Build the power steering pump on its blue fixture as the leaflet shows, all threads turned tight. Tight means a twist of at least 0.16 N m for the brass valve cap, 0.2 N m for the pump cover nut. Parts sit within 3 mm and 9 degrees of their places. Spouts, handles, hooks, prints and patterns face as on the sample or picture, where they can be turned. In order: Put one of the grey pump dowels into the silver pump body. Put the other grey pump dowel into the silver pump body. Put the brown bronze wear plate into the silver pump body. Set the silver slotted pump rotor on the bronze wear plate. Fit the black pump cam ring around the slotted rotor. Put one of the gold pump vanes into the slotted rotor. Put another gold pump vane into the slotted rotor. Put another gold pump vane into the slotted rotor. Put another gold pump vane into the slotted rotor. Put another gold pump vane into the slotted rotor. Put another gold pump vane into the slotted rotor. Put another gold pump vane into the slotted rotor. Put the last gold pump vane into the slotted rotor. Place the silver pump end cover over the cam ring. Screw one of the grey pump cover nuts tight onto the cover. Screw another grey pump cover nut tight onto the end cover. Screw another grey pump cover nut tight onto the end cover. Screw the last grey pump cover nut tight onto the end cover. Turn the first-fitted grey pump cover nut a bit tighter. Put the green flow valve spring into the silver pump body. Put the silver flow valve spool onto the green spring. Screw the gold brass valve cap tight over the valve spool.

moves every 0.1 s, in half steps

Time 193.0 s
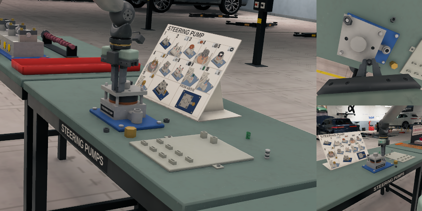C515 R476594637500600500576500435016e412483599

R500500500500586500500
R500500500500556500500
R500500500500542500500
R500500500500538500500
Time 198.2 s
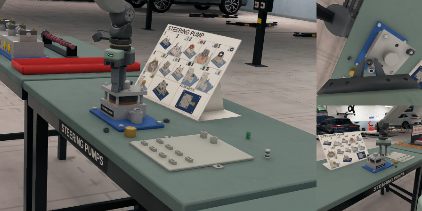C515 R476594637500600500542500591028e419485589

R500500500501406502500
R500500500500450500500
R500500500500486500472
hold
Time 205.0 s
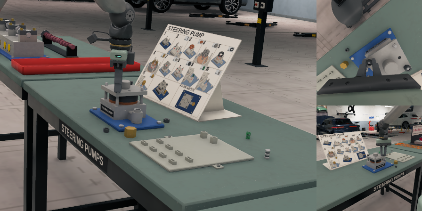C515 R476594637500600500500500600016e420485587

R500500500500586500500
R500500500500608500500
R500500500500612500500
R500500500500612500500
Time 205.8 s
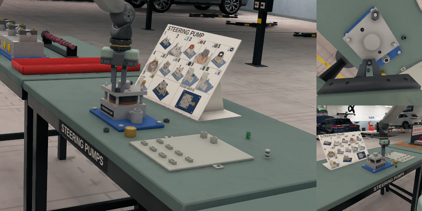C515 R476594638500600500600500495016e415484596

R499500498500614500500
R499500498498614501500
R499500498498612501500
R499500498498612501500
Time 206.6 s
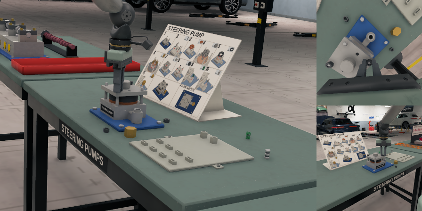C515 R476594637500600500466500406016e410484604

R498500501500612500500
R498500501500612500500
R498500501500612500500
R498500501501612502500
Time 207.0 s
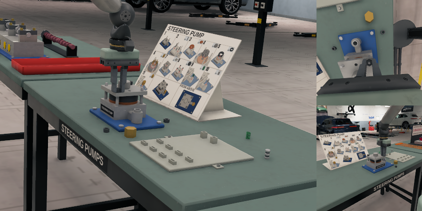C515 R476594637500600500406500465016e407484609

R498500501501612502500
R500500500500612500500
R500500500500610500500
R500500500500574500500
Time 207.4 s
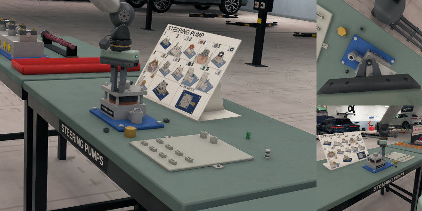C515 R476594637500600500410500544016e404485614

R500500500500528500500
hold
hold
R500500500500500500512
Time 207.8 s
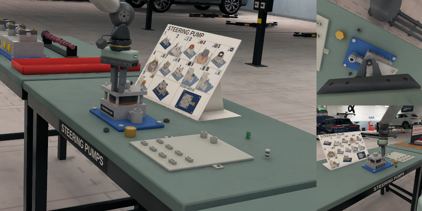C515 R476594637500600500413500550019e404486615

hold
hold
hold
R500500500500480500500
R500500500500436500500
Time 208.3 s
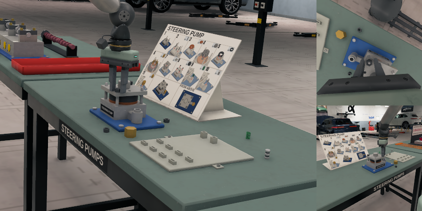C515 R476594637500600500412500548028e404485615

R500500500500402500500
R500500500501390502500
R500500500500388500500
R500500500500388500500
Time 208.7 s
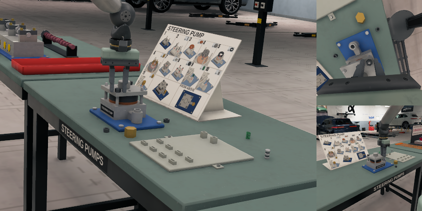C515 R476594637500600500406500466028e407484609

R500500500500388500500
R502500499500388500500
R500500500500386500500
R498500501500386500500
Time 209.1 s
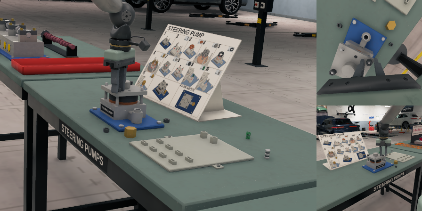C515 R476594637500600500466500406028e409484605

R500500500500388500500
R500500500500388500500
R500500500501388502500
R500500500501388502500
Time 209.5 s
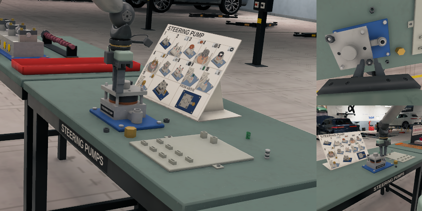C515 R476594637500600500550500414028e412484600

R500500500500388500500
R500500500500388500500
R500500500500388500500
R500500500500386500500
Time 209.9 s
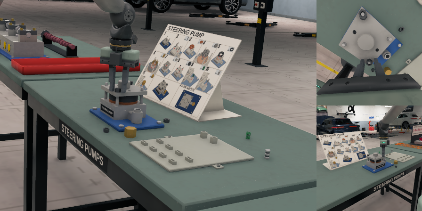C515 R476594637500600500598500483028e415484596

R500500500502386499500
R500500500502388499500
R500500500500388500500
R500500500500388500500
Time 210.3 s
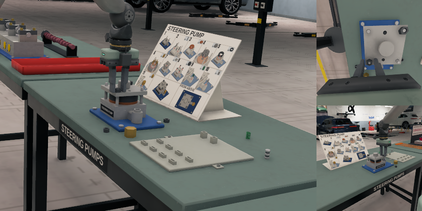C515 R476594637500600500583500556028e417484591

R500500500500388500500
R500500500500388500500
R500502500500406500500
R500500500500450500500
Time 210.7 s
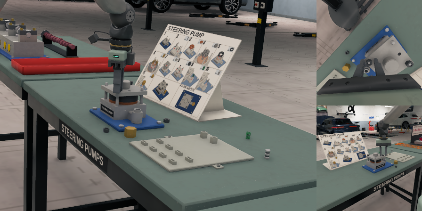C515 R476594637500600500505500600028e421485587

R498500501500486500472
R500500500
hold
hold
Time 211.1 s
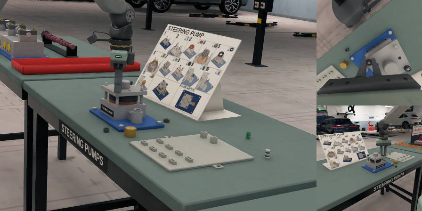C515 R476594637500600500499500600016e421485587

R500500500500518500500
R500500500500560500500
R500500500500596500500
R500500500500608500500
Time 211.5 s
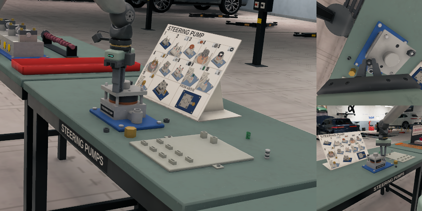C515 R476594637500600500549500587016e419485589

R500500500500608500500
R500500500500608500500
R500500500500608500500
R500500500500608500500
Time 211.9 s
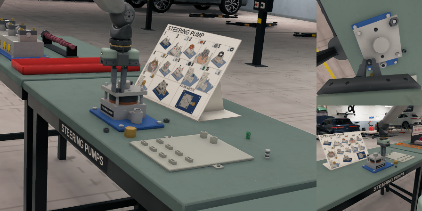C515 R476594638500600500595500532016e416484593

R500500500500608500500
R500500500500608500500
R499500498498598501500
R500500500500500500500
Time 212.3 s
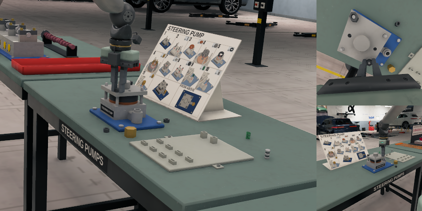C515 R476594638500600500590500456016e414484597

hold
hold
hold
hold
R500500500500500500500
